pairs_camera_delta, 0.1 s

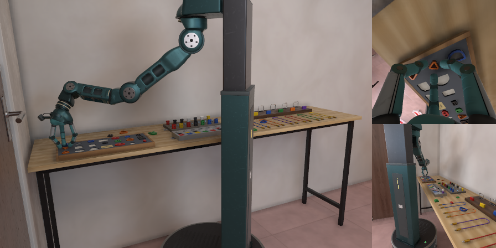R -540 88 1322, 2 97 23, 55 -21 81, 30, tips 0 -24 153, 20 12 153, -20 12 153. Base. Camera 426, -3 -97 -24

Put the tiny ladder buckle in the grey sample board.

position x=+12 y=-27 z=+12 rotation rx=+0.4 ry=-6.7 rz=+4.1 grip=+1 thumb thumb_x=+0 thumb_y=+0 thumb_z=+0 index index_x=+1 index_y=+0 index_z=+0 middle middle_x=+0 middle_y=+0 middle_z=+0 | base forward=+0 left=+0 turn_left=+0.0
